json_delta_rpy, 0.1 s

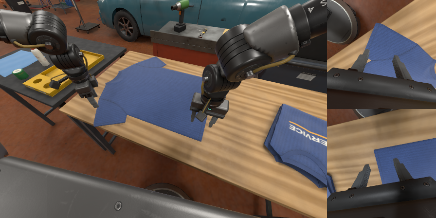R 412 -78 153, 0 0 -100, 15 99 0, 60. L 439 401 143, 0 0 -100, 82 57 0, 60. Base. Head 12 52. Camera 124 15 561, 61 13 -78, 20 -98 0

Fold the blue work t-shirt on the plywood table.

{"right": {"position": {"x": 2.0, "y": 0.1, "z": -8.7}, "rotation": {"roll": 0.5, "pitch": 0.0, "yaw": -0.4}, "grip": 0.50}, "left": {"position": {"x": -3.5, "y": 1.6, "z": -6.7}, "rotation": {"roll": 0.0, "pitch": 0.0, "yaw": -3.2}, "grip": 0.50}}
